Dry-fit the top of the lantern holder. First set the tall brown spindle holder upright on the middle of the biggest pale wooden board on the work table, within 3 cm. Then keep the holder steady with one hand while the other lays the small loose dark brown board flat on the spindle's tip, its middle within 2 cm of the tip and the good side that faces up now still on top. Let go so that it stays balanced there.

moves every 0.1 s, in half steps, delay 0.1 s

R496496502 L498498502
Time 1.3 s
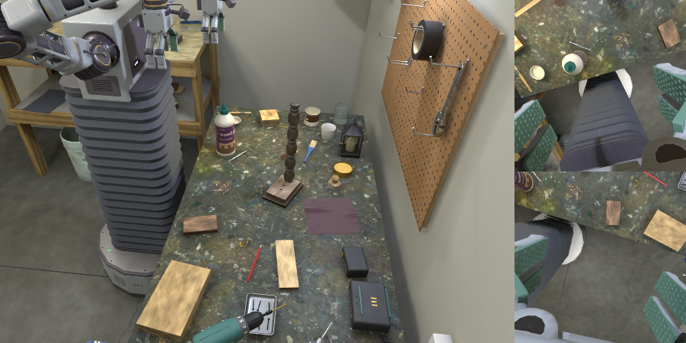C539 R434619525499600500489500401112e342588494 L463631600500600500489500401112e451590698

R495498492498506498500 L502504504498502498500
R494500479496514496500 L510516503494504497500
R490502463493524495500 L520528502487504493500
R486504449491530493500e472512501 L528538503485506490500
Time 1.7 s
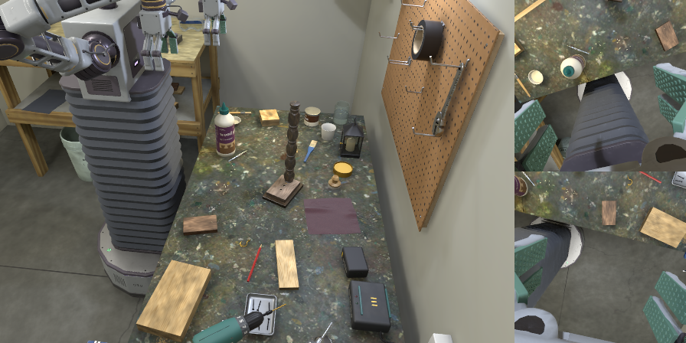C539 R433620521501600498481498402112e340589493 L465634600501600497487497401112e451591699

R484506445491532491500e466512504 L534546502483508488500
R484510443491534489500e464512506 L538550500480508486500
R486516443491534489500e465512508 L542550497480508486500
R488518443491534489500e465510510 L546550497480508486497
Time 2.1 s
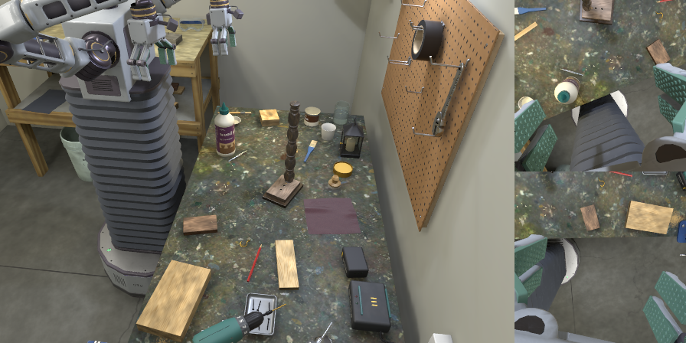C539 R430622508507599491457495410112e332593494 L473645599510598483481485403112e454597707

R488522445493534489500e465506514 L546548495482508486500
R486526445493534487500 L548546495482508486496
R486530445493534487500 L550548495482508484500
R488532447494534487500 L549544493482506484500
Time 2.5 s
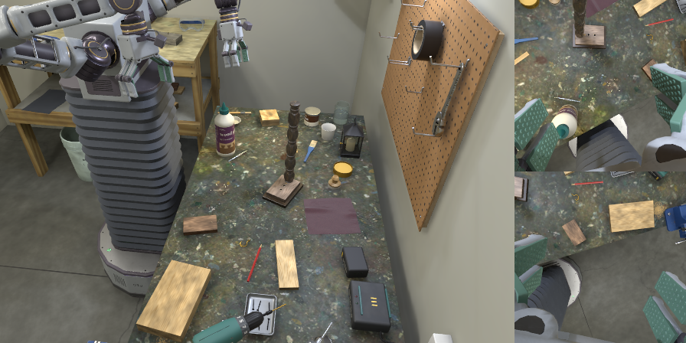C539 R428629495513598483434496425112e323595497 L484656597518593469473474407108e456606713

R488536447494534485500 L551544492482506484500e507534513
R488542449494534485500 L551544492484506484497e506532513
R489546453496532482500 L553542492484506484500e507534509
R489550455498532482500e476524503 L554542494486506483500
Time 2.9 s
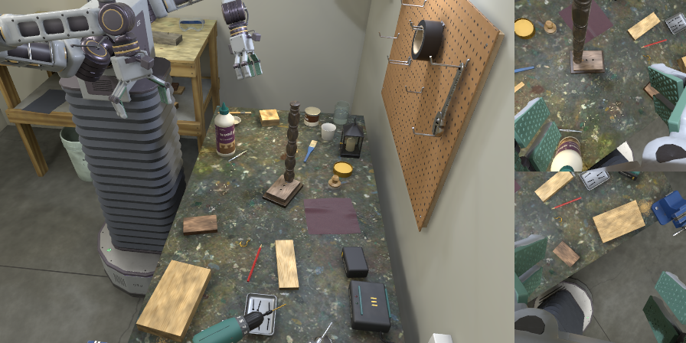C539 R426638482519595476417502445112e316596501 L496667595527586456464467413105e457613717

R491556459500532482500e481532496 L554540494486506481500
R494562460500530482500e484520502 L553542492486506481500
R496566466500530482500 L554540494486508479500
R499570470502532480500 L552538498486508479496
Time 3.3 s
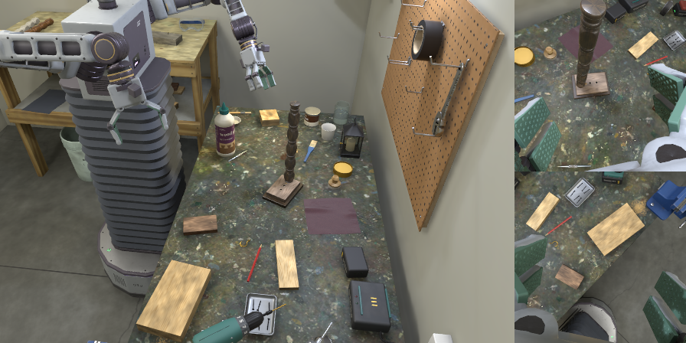C539 R424652472525592471407515466112e310602502 L508677592535576446455463419105e459622719

R499576476504530479500 L549538503488508479500
R500580482506530479500 L547536503488508479496
R501586488508530481500 L540534502488510479500
R503588492510530481497 L536532502488510481500
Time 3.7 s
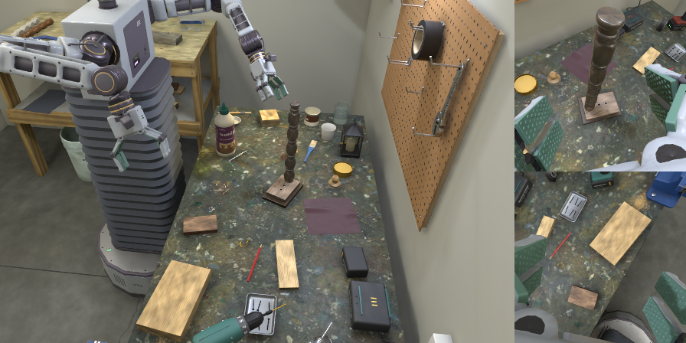C539 R425671467532589467405530490112e308602504 L519686592542565437444463426100e459630721

R508592499512530481500e521514474 L533532506490512481500e500530504
R511592509514528482500e527522467 L527528509490512481500e498526504
R514594519514528484500e534526462 L523526510490512481497
R515594527517528486500e540534457 L519526508490514481500
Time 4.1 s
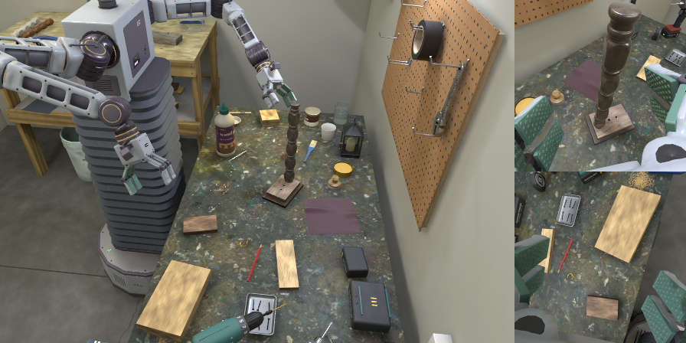C539 R427692466537587468411543515109e312604500 L526693592544553428432467434098e459637722

R518592532519528488500 L517524508488514483500
R520588538519530490500 L515520508488514483500
R521586546521530494500 L511524507490514483500
R524580550522528496497 L509520505490516483500
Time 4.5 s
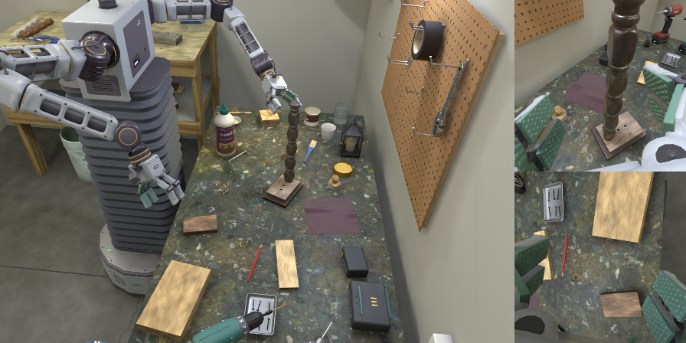C539 R432713474538588473421546540109e320612490 L530699594542541419421472445097e459641723

R524576552520530498500 L509516505488516483497
R524572556522530500500 L507514505488514483500
R524564558522530502500 L502516504490516485500
R523560560521530506500 L502514502490516485500
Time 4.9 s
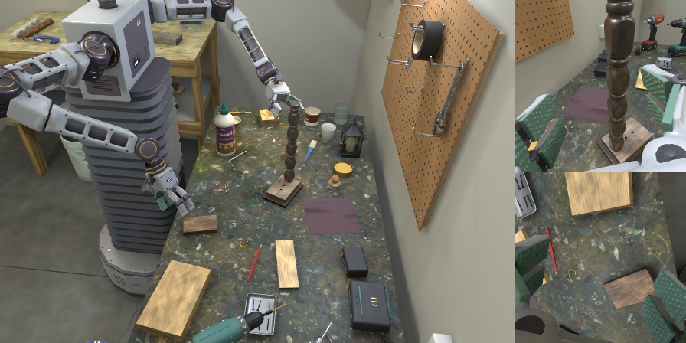C539 R438731485533592479434538564109e333622482 L532704594536529411412478457094e460639719

R522556558519530508500 L502510500488516485500
R520552554517530508500 L500514498488516485500
R518548554517530510500 L500512496488516485500
R518546552517530512500 L499510494488516485497
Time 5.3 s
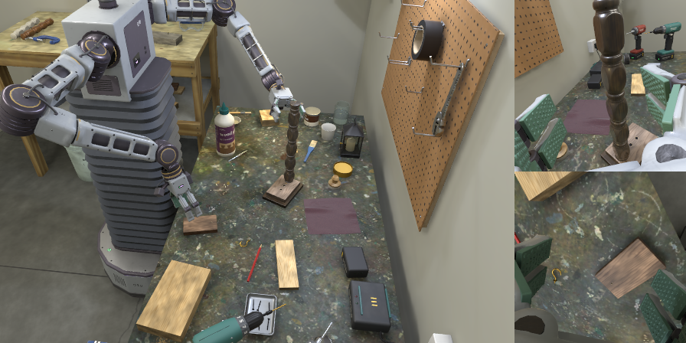C539 R443744497523596486449524583106e347633477 L533708593527518405406485471094e462642713

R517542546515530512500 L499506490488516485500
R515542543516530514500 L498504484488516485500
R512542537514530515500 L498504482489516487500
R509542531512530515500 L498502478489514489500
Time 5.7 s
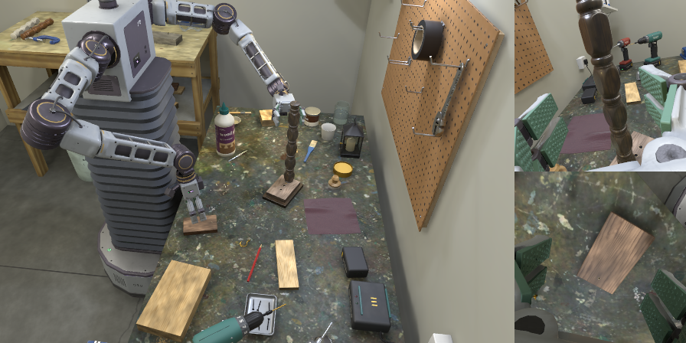C539 R447755507510599494469509595106e361643476 L534710590515507401401494484091e463649706

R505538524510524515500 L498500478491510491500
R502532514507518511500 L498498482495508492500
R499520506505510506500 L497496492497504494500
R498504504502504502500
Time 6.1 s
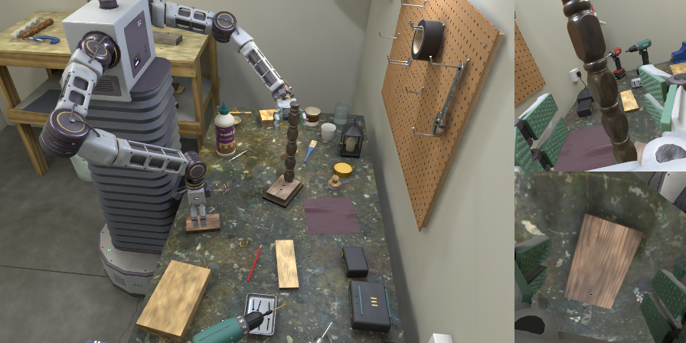C539 R449763511500600500485500599106e370650477 L534711585507501400400500493091e463655697

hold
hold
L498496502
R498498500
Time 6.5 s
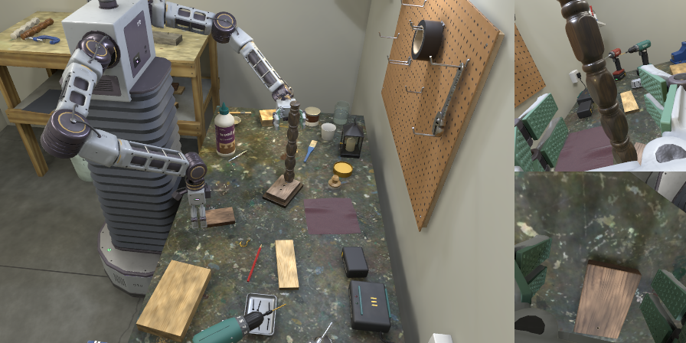C539 R449764511500600500486500599106e371651477 L534711586508500400400500492091e463655696

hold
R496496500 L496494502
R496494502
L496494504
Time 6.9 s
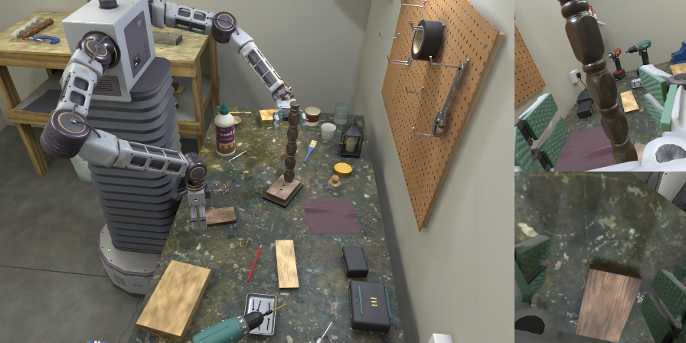C539 R449764511500600500486500599106e371651477 L534710585508500400400500492091e463655696

hold
hold
R520500516500498500497 L499498488500500500496
R545502529500496500495e551524510 L499498472498500500491
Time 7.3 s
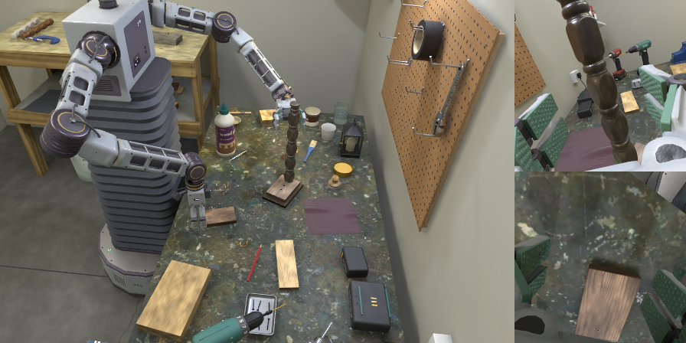C539 R449764511500600500486500599106e371651477 L534710585508500400400500492091e463655696

R565504539498494500500 L499500458
R569508543498492498500 L501502454500500500496
R548520533 L501498452e493514436
R522532516500498500497 L499498454500500500497
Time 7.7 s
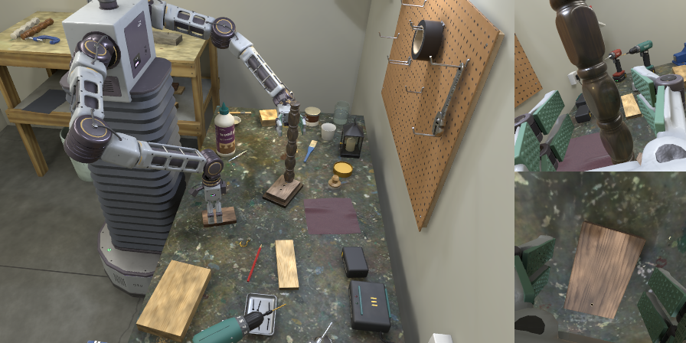C539 R463766519500600500481500598101e383657480 L535711575507500400400500493078e462658688

R505538506 L496496462
R498536502 L495498474
R496520502500500498500 L497496490
hold
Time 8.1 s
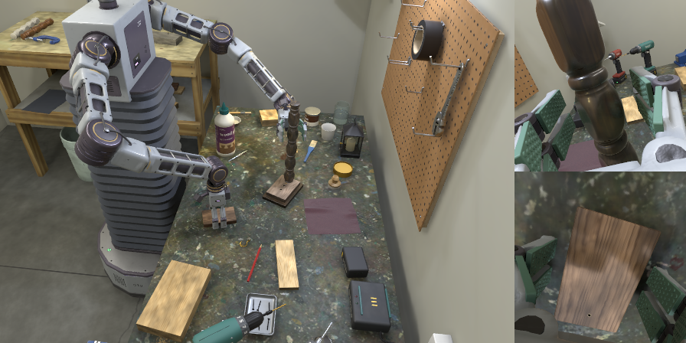C539 R465775520499600500481500598098e388662483 L535712567507500400400500493075e461661678

hold
R498496502500500500462 L496496504500500500460
L496496502500500500460
L494496501500500500460
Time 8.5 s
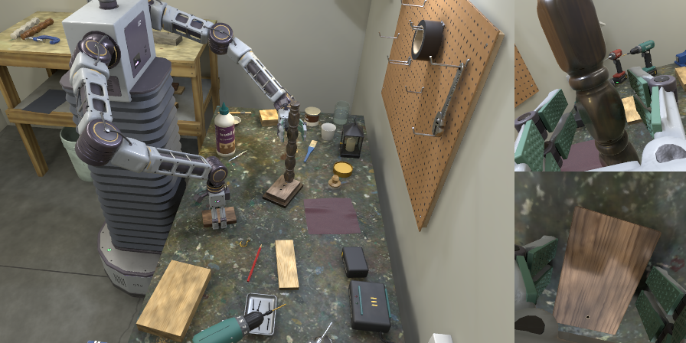C539 R465775520500600500481500598092e388662483 L535712567507500400400500493064e460661678

L494496503500500500465
L496496504
hold
hold
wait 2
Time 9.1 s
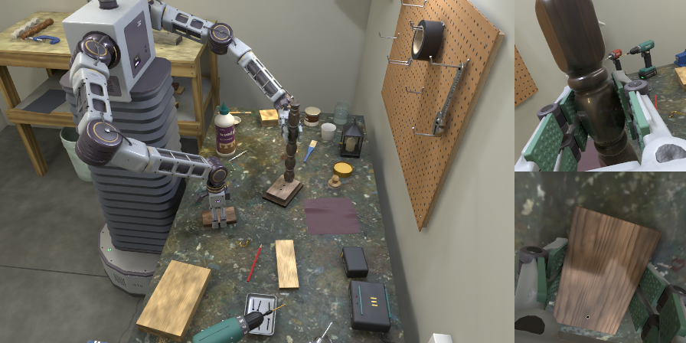C539 R465775520500600500480500598076e389662483 L535712567507500400400500493038e460661678

hold
R498496504 L495496507
hold
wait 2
R498480502500490498500 L497476506
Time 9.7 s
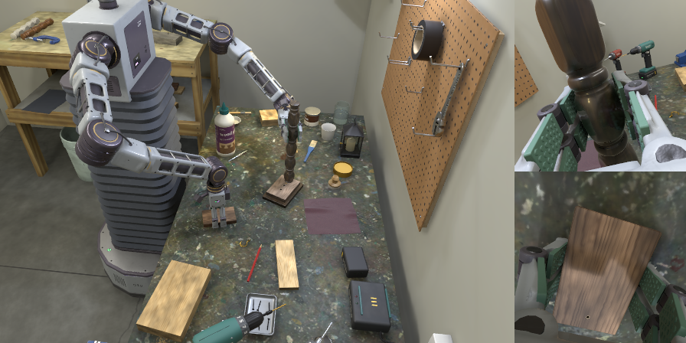C539 R465775520499600500481500598076e389662483 L535712567507500400400500493038e461661678

R498462502500480498500 L497456506
R498446502500472500500 L496440504
R496438498498468500500 L492442503
R495442490500464500500 L494444503
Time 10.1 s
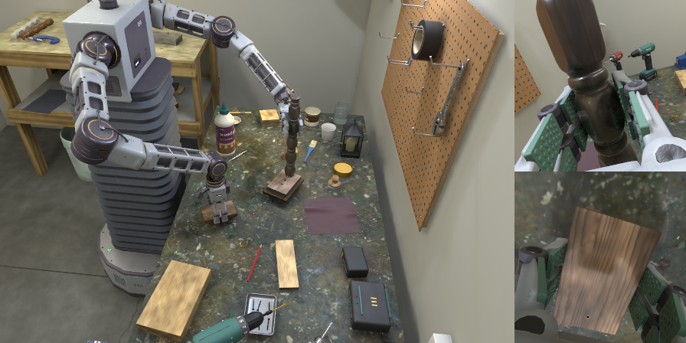C539 R465767521500600500464500593076e386659482 L535704568507501400400500493038e462655683

R494454483500464500500 L496454502e504476498
R489466471500464500500 L498472502
R488474461500464500500
R485484453500464500500 L496496502498500500500
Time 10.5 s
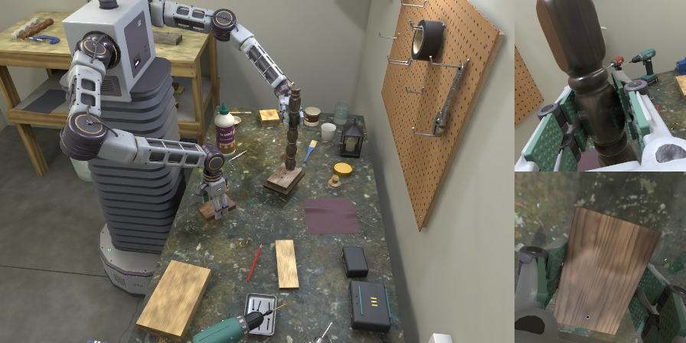C539 R463758515500600500440500580076e381654479 L535697568507500400400500493038e464649685

R482492448498466500500
R480494444498466500500
R479494440500464498500
R480494442500464498500
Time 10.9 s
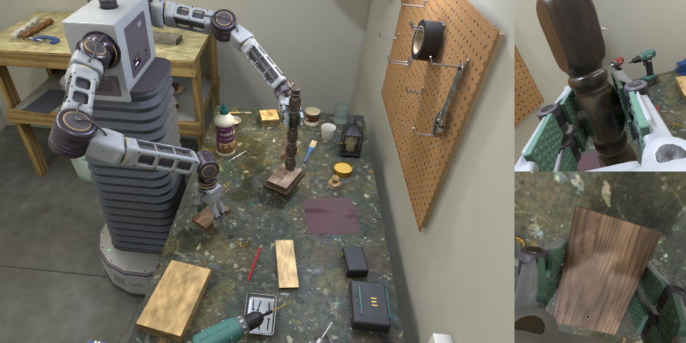C539 R460757503500600500420500560076e375650477 L535697568507500400400500493038e464649685

R482494442498464500500
R482494442498464500500
R482496442500464500500
R482496442500464500500
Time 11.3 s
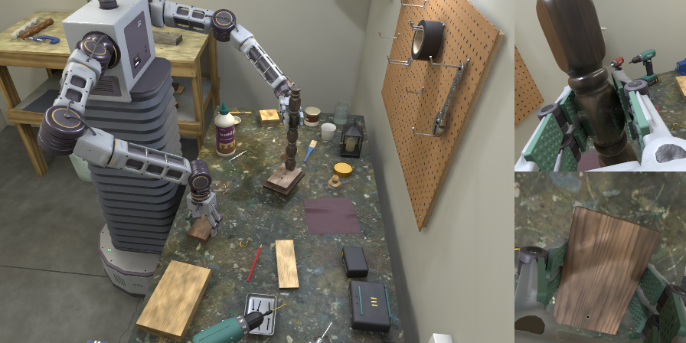C539 R455756489500600500407500536076e370647476 L535697568507500400400500493038e464649685

R480494444498464498500
R480494442498464498500
R480494442498464500500
R480494444498466500500
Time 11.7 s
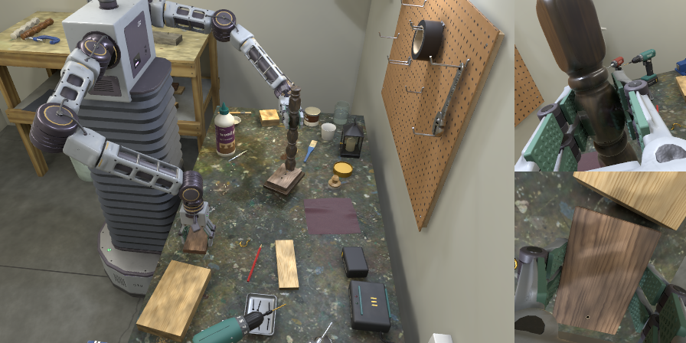C539 R452756476500600500400500509076e365645476 L535697568507500400400500493038e464649685

R482494442500464500500
R482494444500464500500
R480494442498464500500
R480494442498464498500
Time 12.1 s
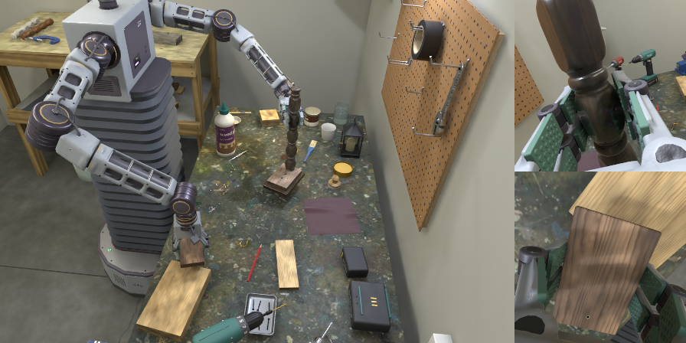C539 R448756463500600500402500481076e363644476 L535697568507500400400500493038e464649685

R480494442498464498500
R482494444498464500500
R482496444500464500500
R482500450500466500500
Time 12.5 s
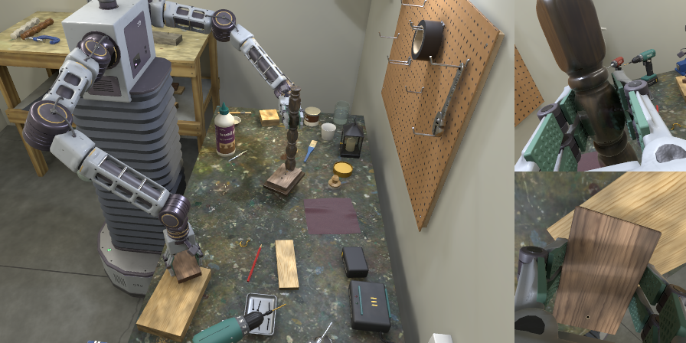C539 R444756449500600500411500454076e362643476 L535697568507500400400500493038e464649685

R485506457498468500500
R489522471498480500500
R492534483498492500500
R495532494
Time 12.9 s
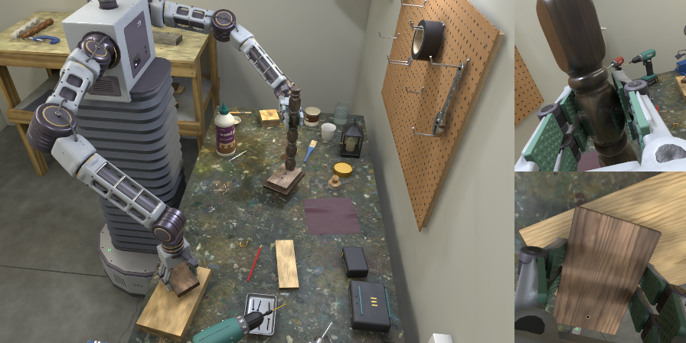C539 R441760440500600500421500438076e364645476 L535697568507500400400500493038e464649685

R496524500500500498510
R498514502500500498507
R498508502
R496512504e522508502
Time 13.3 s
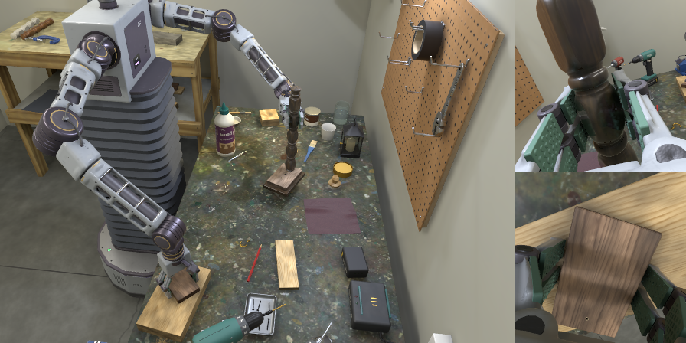C539 R441766439500600500422500438084e367648476 L535697568507500400400500493038e464649685

R497520506 L496494502
R499520512
R502520520
R504520534
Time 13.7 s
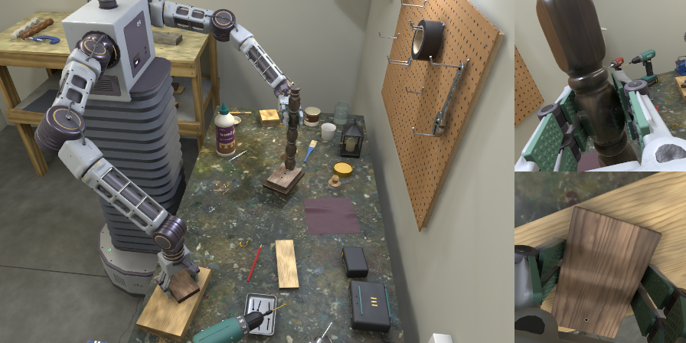C539 R441766439499600499422499438085e368648476 L535696568507500400400500493038e464649685

R505520544504500498496
R499518530502500498504
R493518513
R493520511502500498508
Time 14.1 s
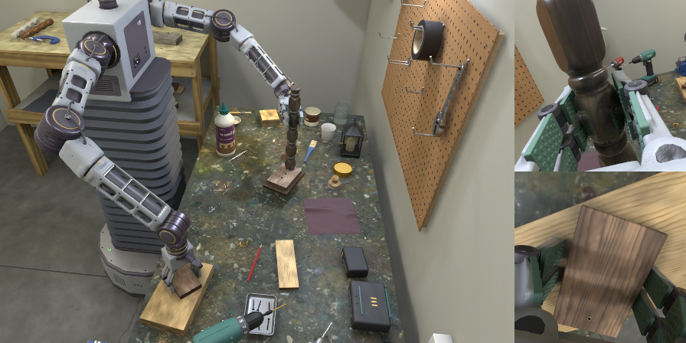C539 R443766444499600499422499438084e368648476 L535697568507500400400500493038e464650685

hold
hold
hold
hold
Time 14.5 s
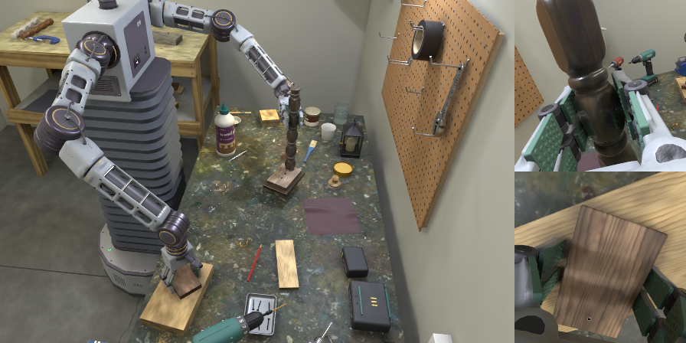C539 R443766444499600499422499438085e368648476 L535697568507500400400500493038e464650685

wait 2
L498496500
hold
L498496500
hold
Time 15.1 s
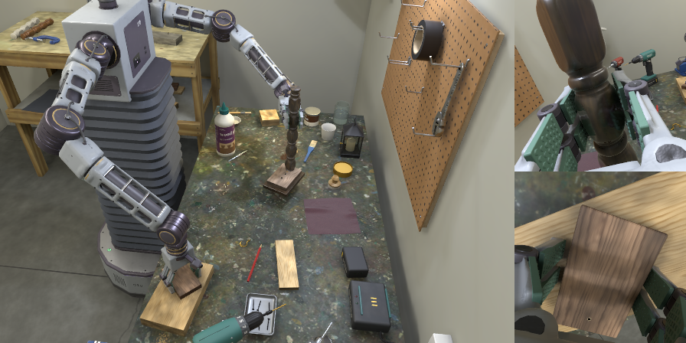C539 R443766444499600499422499438085e368648476 L535697568507500400400500493038e464650685

hold
R497520530
R502520554
R506520574
R507520580
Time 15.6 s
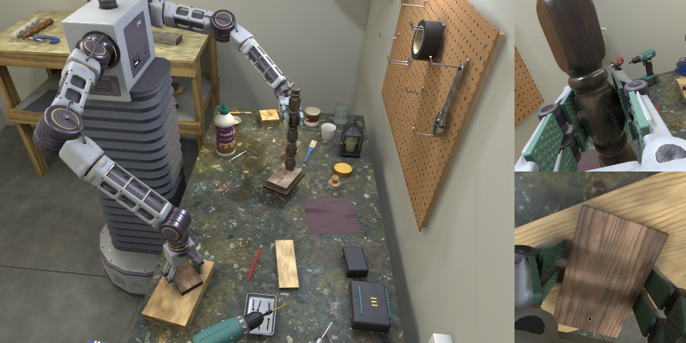C539 R444766449499600499422499438085e368647476 L535697568507500400400500493038e464650685

R510520587
R514518595504498498500
R515518599504498498504 L498494502
R515518599
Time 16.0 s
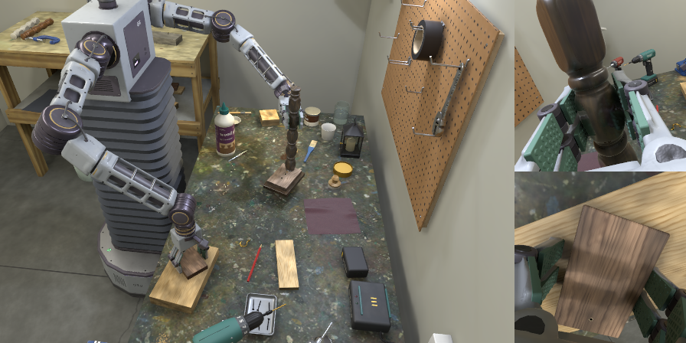C539 R447766464499600499422498437086e367647476 L535697567507500400400500493038e464650684

R513518597
R510520595504500496507
R510518593
R510518587
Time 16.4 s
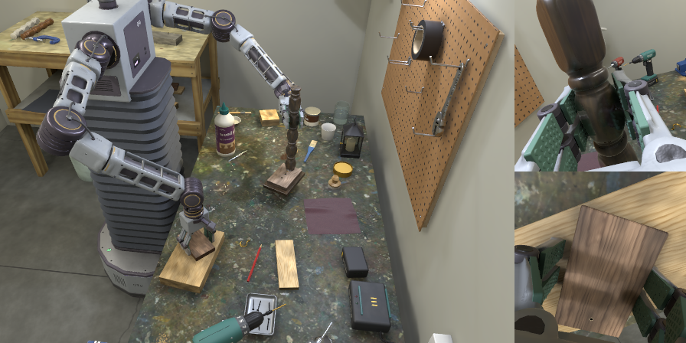C539 R451766482499600498422498437085e370649476 L535697568507500400400500493038e464650685

R508518574504500496505
R504516554
R500502534
R496490517504500498490
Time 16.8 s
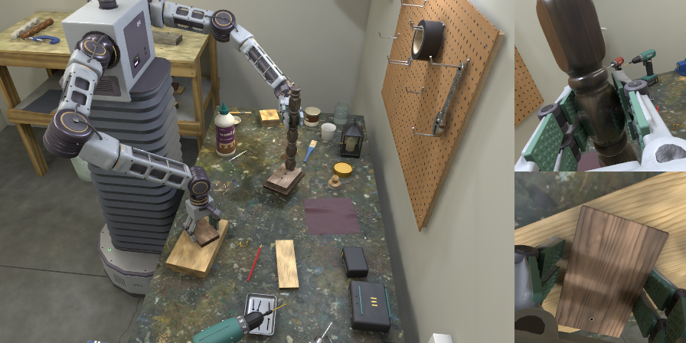C539 R453766495499600498422498437085e373651477 L535697567507500400400500493038e464650685

R497488508504500498477
hold
hold
L494494505
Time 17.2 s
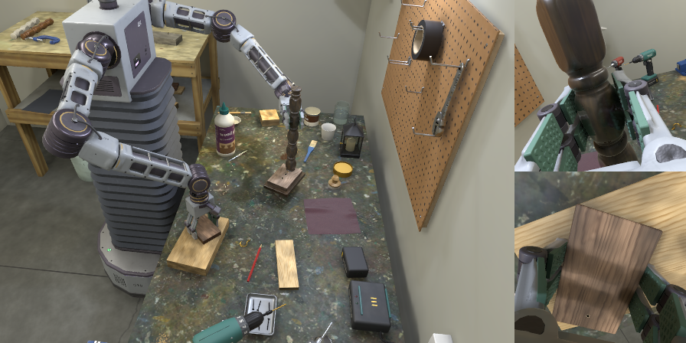C539 R453765497500600500423500437076e372650477 L535697567507500400400500493038e464650685

hold
hold
hold
hold
L496494502e498498482
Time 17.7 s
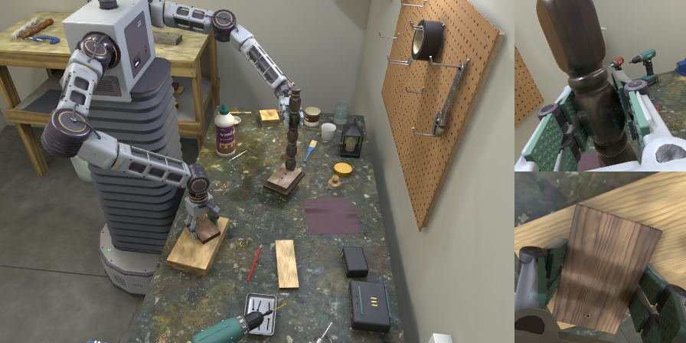C539 R453765497500600501422500437075e372650477 L535697567507500400400500493038e464650685

Le499492476
hold
R498480500 L485494494
R498452502 L467494477
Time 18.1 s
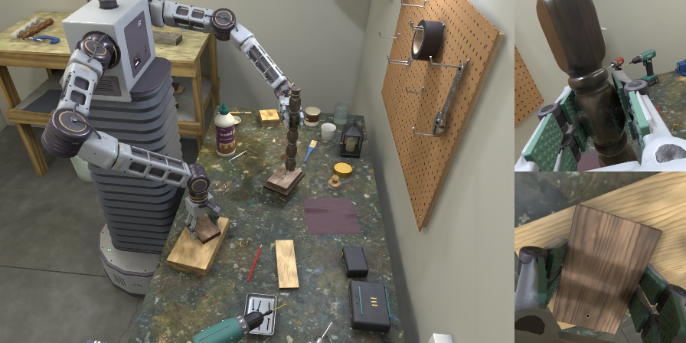C539 R453765497500600501422500437075e372650477 L535697567507500400400500493038e464648684

R496424500 L447494458498498500500
R489404493498500500500 L429494443498498502500e499504490
R486392485498498498500 L421496436498498502500e496506486
R479392476496494496500 L420496434500498502500e496512482
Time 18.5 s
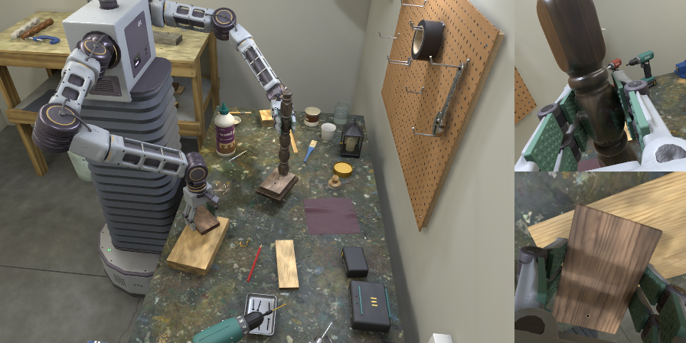C539 R453750497501600500422500437075e365644476 L525697558508500400400500492038e464647684

R476392468495492494500 L420496432500498502500e494520481
R472398465495492494500 L420498434498498502500e492532479
R472398463494492497500 L418498435498498500500e491538473
R472398465494492497500 L421496436498498500500e487542473
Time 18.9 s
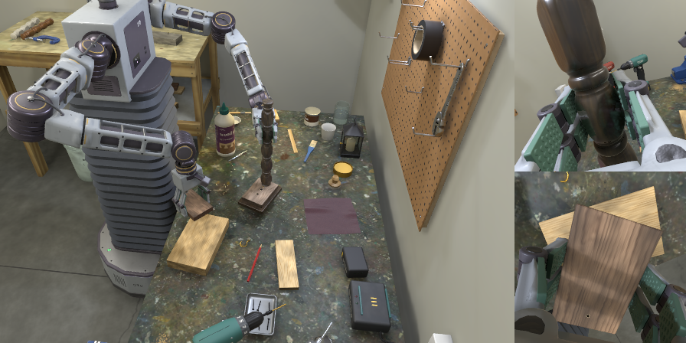C539 R448727490505600497426501433075e351635476 L508697542510500401401500490038e463652682

R474398465495492494500e447486512 L420496434498498502500e482552468
R472396465495492494500e449490514 L418494433498498502500e478556462
R472398465493494495500e455492513 L418496435498498502500e473560459
R472398465493494495500 L419496436498498502500e467564455
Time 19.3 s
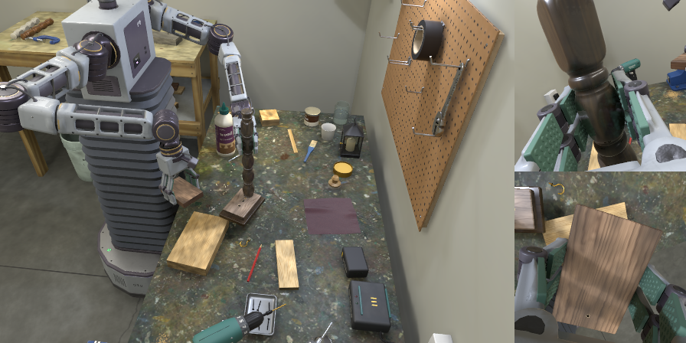C539 R442705481509599493430502429075e337631480 L491697527512500401401500488038e459663676

R477408470496494496500 L427496442498498502500e459566456
R484422480496494496500 L438494452498498502500e457564458
R488434485496494496500 L450496463498498502500e460550464
R491438489496496498500 L452496467e468530463
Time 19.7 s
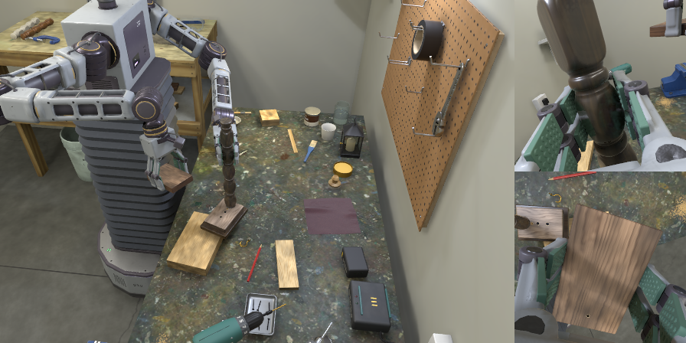C539 R437686474513599490434501425075e328629483 L476697513514500401401500486038e451679668

R493440495498496498500 L452492467e482504462
R496444498498496496500 L454492469500498500500
R496444500496496496500 L459492470
R498440502496496496500 L458492468500498500500
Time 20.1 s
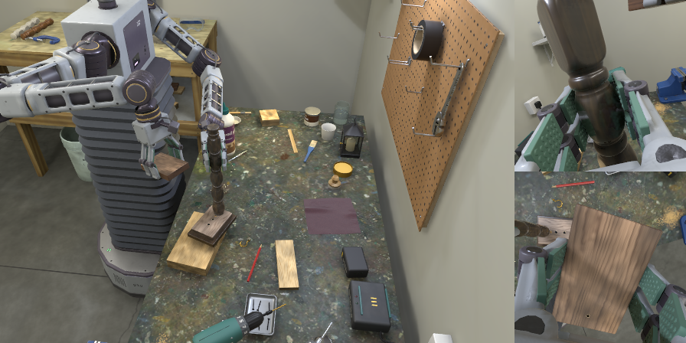C539 R436673472516598488436501423075e327629483 L467697505515499401401499485038e446682661

R503424508496496496500 L456498469
R508404515496494496500e529508487 L454502467
R510412519496494496500e534512484 L467508477
R508438515498496496500 L481514492
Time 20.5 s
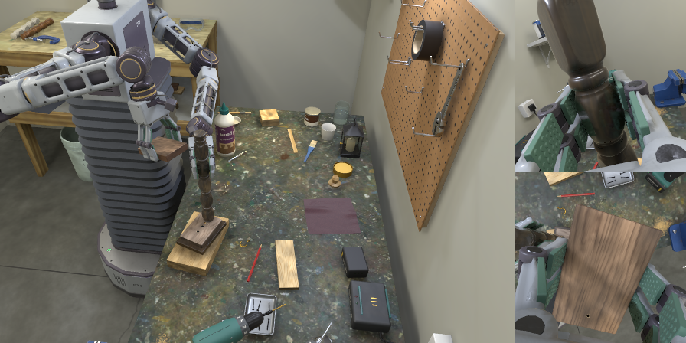C539 R437657473519597486439500421075e329630482 L458698497516499401401500484038e444679653

R505464510 L492516501
R501486506 L494516503
L496510504
L496510502502498498512
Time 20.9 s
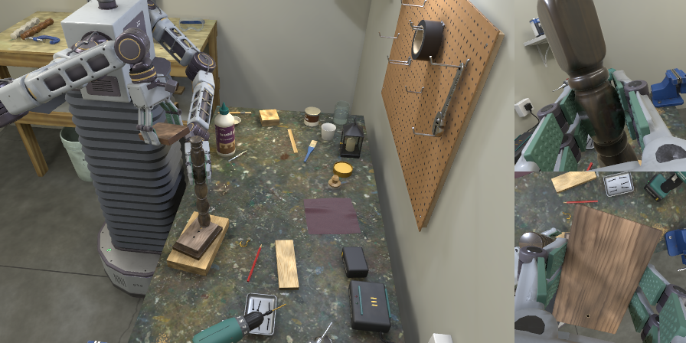C539 R439648475521597485441500420075e333631481 L456701495516499401401499484038e440683651

hold
L496510504502500500500
hold
hold
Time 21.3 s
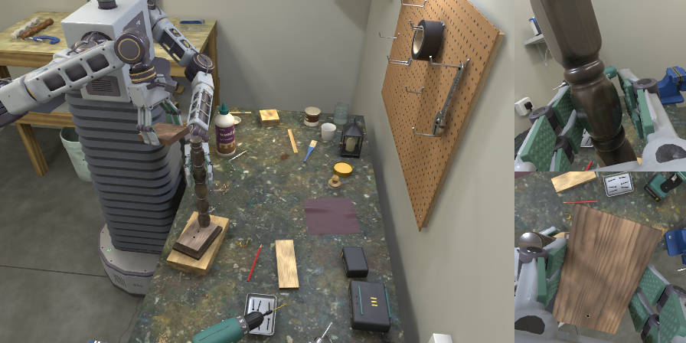C539 R438649475521597485441501420075e333631481 L456703495516500401401500484051e440683650

hold
hold
L496496502500500500483
L496496502
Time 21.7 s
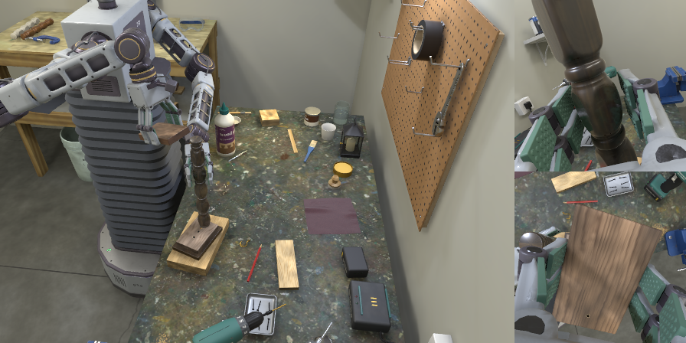C539 R438649475521597485441500420075e333631481 L456703495516500401401499484051e440683651

hold
hold
R496496504
L496494504500500498493
